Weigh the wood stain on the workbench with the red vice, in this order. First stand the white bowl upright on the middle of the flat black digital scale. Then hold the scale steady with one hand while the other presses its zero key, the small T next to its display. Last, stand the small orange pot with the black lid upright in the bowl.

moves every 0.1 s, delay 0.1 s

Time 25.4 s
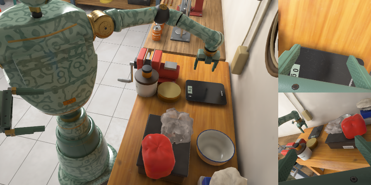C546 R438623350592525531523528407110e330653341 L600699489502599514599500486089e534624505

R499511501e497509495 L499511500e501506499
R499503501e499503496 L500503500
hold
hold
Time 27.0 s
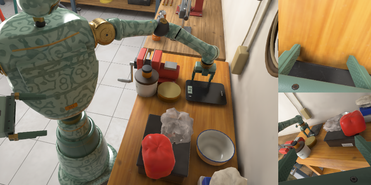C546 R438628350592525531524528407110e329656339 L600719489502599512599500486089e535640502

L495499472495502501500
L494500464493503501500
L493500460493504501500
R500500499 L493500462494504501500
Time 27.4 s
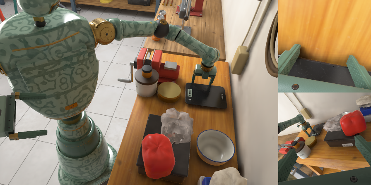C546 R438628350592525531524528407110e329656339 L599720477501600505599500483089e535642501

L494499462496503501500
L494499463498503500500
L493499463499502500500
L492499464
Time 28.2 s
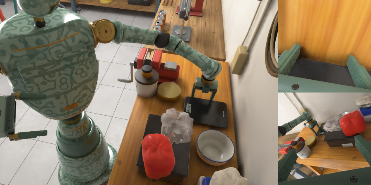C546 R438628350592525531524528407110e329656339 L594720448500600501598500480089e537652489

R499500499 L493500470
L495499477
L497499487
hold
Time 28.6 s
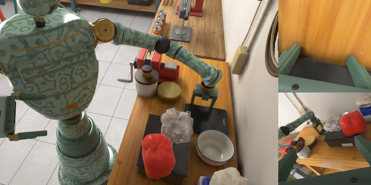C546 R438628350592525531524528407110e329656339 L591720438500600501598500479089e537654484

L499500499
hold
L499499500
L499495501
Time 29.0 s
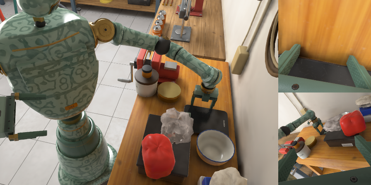C546 R438628350592525531524528407110e329656339 L591720436500600500598500479089e537654483

L500489502500501500500
L501481504500502499500
L501477505501504498500
L501477504502507497500
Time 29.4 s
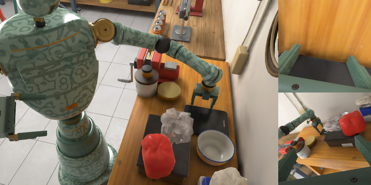C546 R438628350592525531524528407110e329656339 L591714437501600500597499477089e538651486

L501481502503511496500
L501486499504515494500
L502491497505517493500
L504493495505517493500
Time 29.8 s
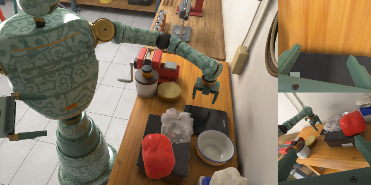C546 R438628350592525531524528407110e329656339 L592708437507600504593495464089e538649487

L505493494504517493500
L506494494504518493500
L507495493505518493500
L508496492505517493500
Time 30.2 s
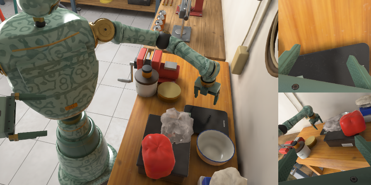C546 R438628350592525531524528407110e329656339 L594705435518598507580490441089e538649487

L509497491504517492500
L510497491504518492500
L510497492504517493500
L510497491504517493500
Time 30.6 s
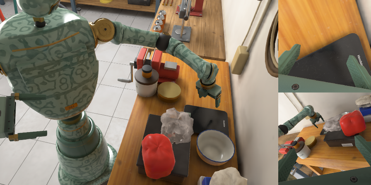C546 R438628350592525531524528407110e329656339 L598704431531595507558487420089e538650485

L511498490504517492500
L512499490505518492500
L512499489505518493500
L513500489504517493500
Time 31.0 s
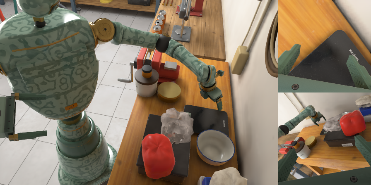C546 R438628350592525531524528407110e329656339 L603703427542591504535488407089e538652483

L514500489504517493500
L515501487504517493500
L516501485504518492500
L519501484504518492500
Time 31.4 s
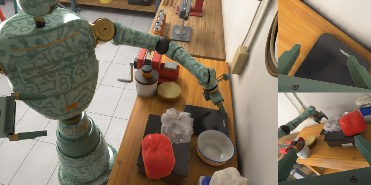C546 R438628350592525531524528407110e329656339 L609703422551586498509492401089e538654480

L523502482504517493500
L526504480504515494500
L527505479503513494500
L523503483501508496500
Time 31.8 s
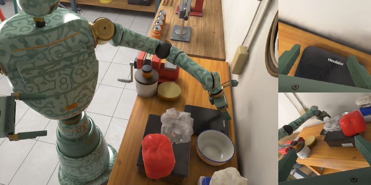C546 R438628350592525531523528407110e329656339 L619705414557582491485499401089e538656470

L516502489500504498500
L508500495500502499500
hold
hold
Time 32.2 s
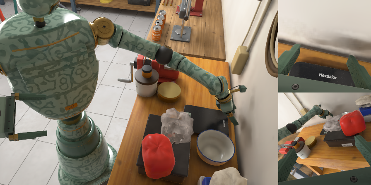C546 R438628350592525531524528407110e329656339 L625706410559580488479500402089e538655464

L500500501
hold
L500501500
L500508500
L500516500
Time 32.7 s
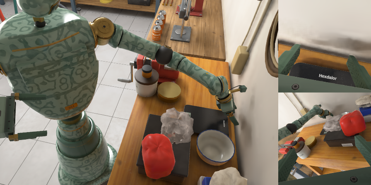C546 R438628350592525531524528407110e329656339 L625706410559580487479500402089e538655464

L500522500
L500524500
L499520500
L499514501
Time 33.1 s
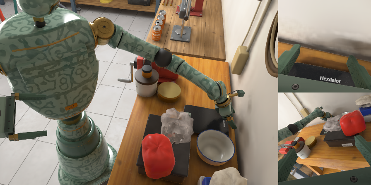C546 R438628350592525531524528407110e329656339 L625714410559580487479500402089e537658461

L496508502
L492503502500500501500
L487500503501500506500
L483500503502500512500
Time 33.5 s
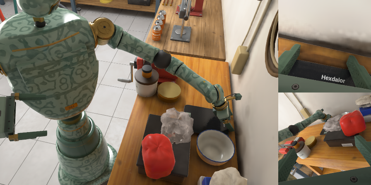C546 R438628350592525531524528407110e329656339 L623718410558580488479500402089e536660462

L480501504504500516500
L479501504504500518500
L475503504504501519500
L472504505505501520500
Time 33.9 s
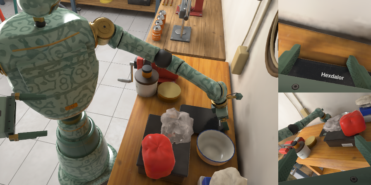C546 R438628350592525531524528407110e329656339 L616718412539592492480500402089e537657459

L471504505505501519500
L473502505504501517500
L473500506502501511500
L471500507501500505500
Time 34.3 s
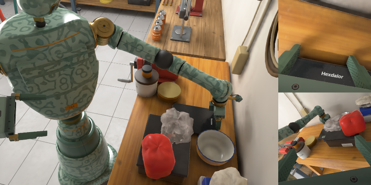C546 R438628350592525531524528407110e329656339 L605719414515599497479500402089e537656457

L470500508501500502500
L469501508
L469500507
L468500507
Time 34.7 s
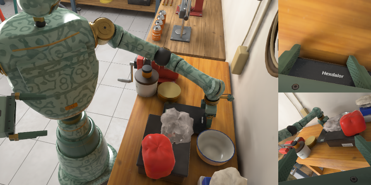C546 R438628350592525531524528407110e329656339 L595719416513599497479500402089e536659468

L469500507
L470500507
L470500506
L469500506501501500500
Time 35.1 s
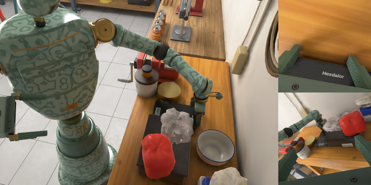C546 R438628350592525531524528407110e329656339 L581719419512599497480500402089e535659482

L474500505
L481500504
L489500502
hold
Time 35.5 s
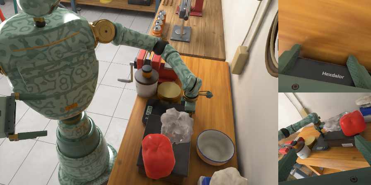C546 R438628350592525531524528407110e329656339 L572720421513599498479501402089e535657487

hold
hold
L501495500
L503489500
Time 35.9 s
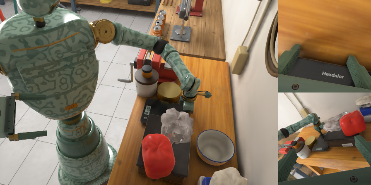C546 R438628350592525531524528407110e329656339 L571720421512599498479501402089e535657487

L507479501499501499500
L512472502498503498489
L522468502495506497500
L530468500493508495487
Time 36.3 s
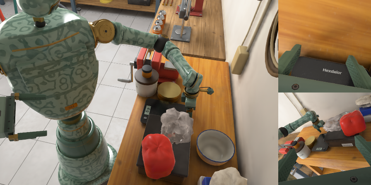C546 R438628350592525531524528407110e329656339 L574712421513599496477500403078e536654488

L536470493491511493500
L537473484490513492486
L535475471489514491500
L531478459489513490492
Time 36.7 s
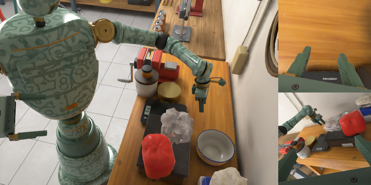C546 R438628350592525531524528407110e329656339 L588700418520596483462491408051e537651488

L524483451489513490500
L518486446489513491500
L513489447490512491500
L509492451491511492500
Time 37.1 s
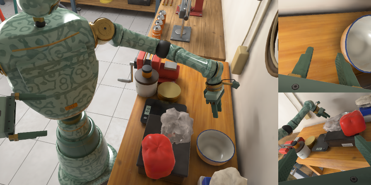C546 R438628350592525531523528407110e329656339 L599693400527589464444484419043e538655474

L505495464493508494500
L502497476496505496500
L501498488
L499500496499501499500
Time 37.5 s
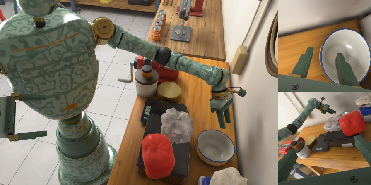C546 R438628350592525531524528407110e329656339 L602691384529583453433482428043e537657462

hold
L500500501
L500499500
L500500499
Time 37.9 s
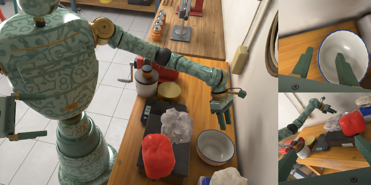C546 R438628350592525531524528407110e329656339 L602691383529583452432482428043e537657462

L500504499
L501510498500500500496
L502519496
L503526495
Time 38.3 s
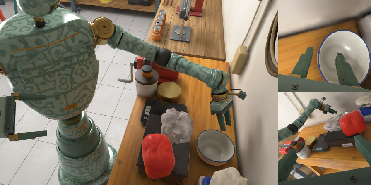C546 R438628350592525531524528407110e329656339 L602693383529583452432482428039e537658460

L503529494
L503528494
L503524495
L502518496
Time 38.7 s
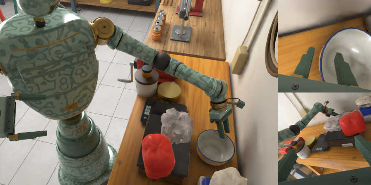C546 R438628350592525531524528407110e329656339 L603705380529583452432482429039e535661455

L502512498
L501507498
hold
hold
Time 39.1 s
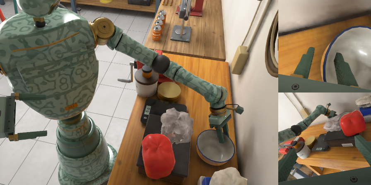C546 R438628350592525531524528407110e329656339 L604710379529583452432482429039e534661453

hold
L500500501500500500461
hold
hold
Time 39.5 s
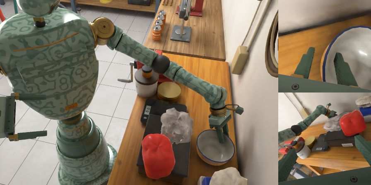C546 R438628350592525531524528407110e329656339 L604710379529583452432482429010e534661453

hold
hold
hold
L500499500e501496503
Le504492505
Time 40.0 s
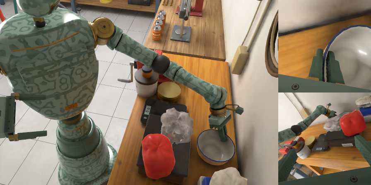C546 R438628350592525531524528407110e329656339 L604710379529583452432482429009e534661453

Le506489506
L499499500e506489507
Le506488506
Le505488505
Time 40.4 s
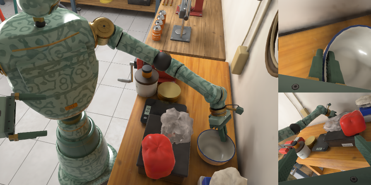C546 R438628350592525531524528407110e329656339 L604710379530583452432483428009e536657455

L499500500e505488503
Le503491502
hold
hold
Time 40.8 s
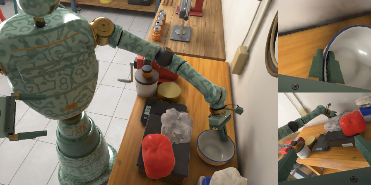C546 R438628350592525531524528407110e329656339 L604710379530583452432483428009e538653457

hold
L500496501
L500491503
L503480508
L505471515
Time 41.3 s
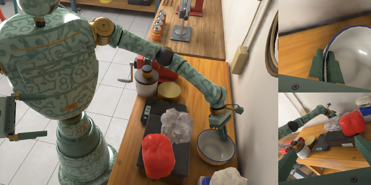C546 R438628350592525531524528407110e329656339 L604708380529583452432483429009e539651459

L507463525
L507460533
L504461540
L500465545
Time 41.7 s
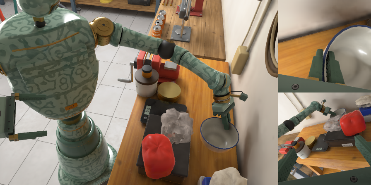C546 R438628350592525531524528407110e329656339 L607696389530583452432483428009e541647467

L494471548
L487478550
L480485550
L474492548
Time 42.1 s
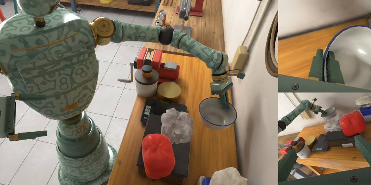C546 R438628350592525531524528407110e329656339 L604683410530583452432483428009e539636494

L467500545
L462506542
L459511536500500501500e477462535
L456515530
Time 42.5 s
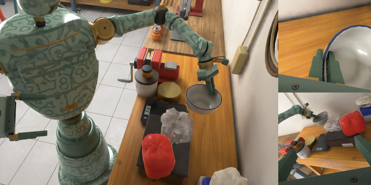C546 R438628350592525531524528407110e329656339 L592683426530582452432483428009e532623509

L453519523
L452522515500500501500
L452522504
L455522496500500501500
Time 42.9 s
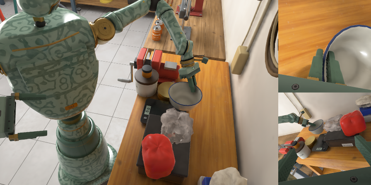C546 R438628350592525531524528407110e329656339 L571691436530582452432483428009e523611518

L465520491
L476518490
L487513494499500500500
L494508497
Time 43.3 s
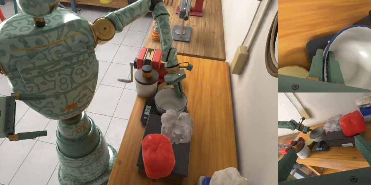C546 R438628350592525531524528407110e329656339 L559699433529583452432483428009e525614517

hold
L499501500
hold
hold
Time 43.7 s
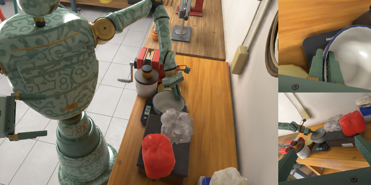C546 R438628350592525531524528407110e329656339 L558701432530582452432482429009e526615517

hold
L499500500499500501500
L499503500
L499504500
L500504499
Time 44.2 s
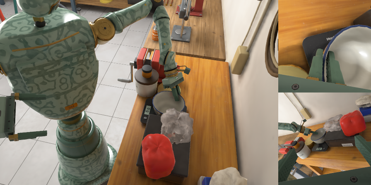C546 R438628350592525531524528407110e329656339 L558703432529582451432482429009e526616516

L500504499
L499504500
L499504501
L499505500
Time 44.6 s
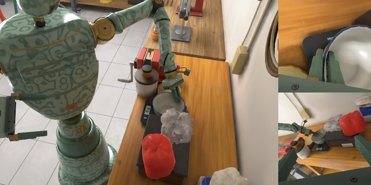C546 R438628350592525531524528407110e329656339 L558704432529582451432481429009e527617516

L499499500
hold
L501498500
hold
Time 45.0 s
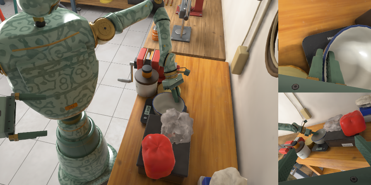C546 R438628350592525531524528407110e329656339 L557705432529583451432482429009e527617516

hold
hold
L499500500500500500527
hold
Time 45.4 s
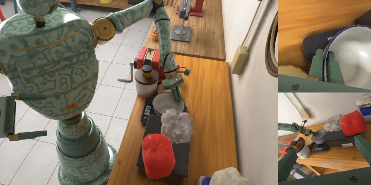C546 R438628350592525531524528407110e329656339 L558704432529583452432482429010e527617516

hold
hold
R502501502500500500495 L500498501
R506504505498499501500 L499494501
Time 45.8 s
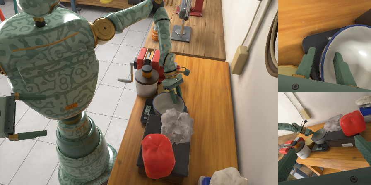C546 R438628350592525531524528407109e329656339 L557704432529582451432482429036e527617516

R513509510497498502488 L498487502
R523516518495497504500 L497478505
R531522525493497506484 L498472507501499501496
R535526529491496506500 L500472507503497503500
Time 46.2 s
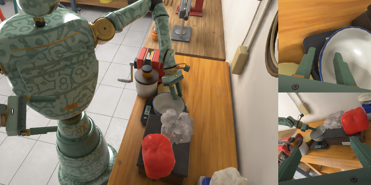C546 R445633355590530532525524406079e334657337 L557698433529583452433482428036e525613517

R537528531491496506485 L504476505505494505493
R538529532492496506500 L508482503507492507500
R537529532492496506485 L511488502509490509491
R536530532493497506500 L514493500510489510500
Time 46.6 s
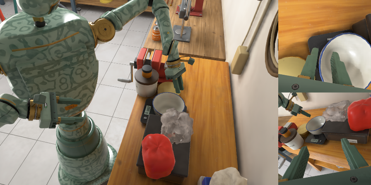C546 R460645368585541533529515406049e351658333 L559689435527588461441483421016e522607518

R536530533493497505484 L515497497510489509493
R537530533493497505500 L515500495511489509500
R537530532494497504485 L515503493511488509492
R536530532495498504500 L515507492510488510500
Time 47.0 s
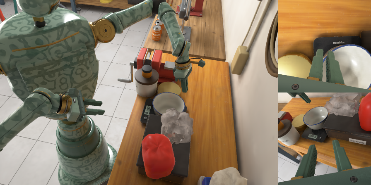C546 R478659382580551532533508406016e376661334 L566688433518597481459490409000e531618509

R536531532495498504491 L514511492510489509500
R536530532495498503500 L511513492509490508500
R535530532495498503495 L508512493508492506500
R535531532496498503500 L504509494506494504500
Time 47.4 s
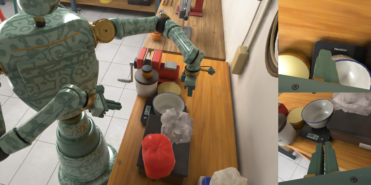C546 R491670394576557531536504407000e390663339 L571693430508599494473496404000e536634501

R536530531497499502500 L502505497504497502500
R536530530498499501500
R536530528498499501500 L500500500
R535529523498499501500
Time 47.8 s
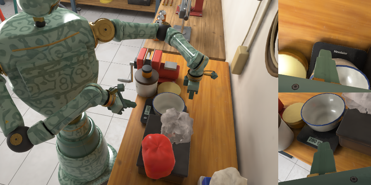C546 R506683407574560531538501407000e405666351 L572695429505600499477500403000e538641495

R530525518
R521518511
R513511506500500500500
R505505502
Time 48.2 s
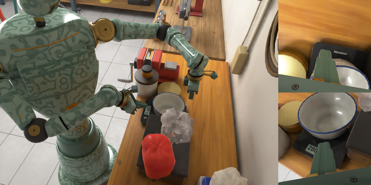C546 R518692413573561530539500408000e415669363 L572695429505600499477500403000e538641495

hold
hold
hold
R500506500 L500506500
R501514500 L500515500
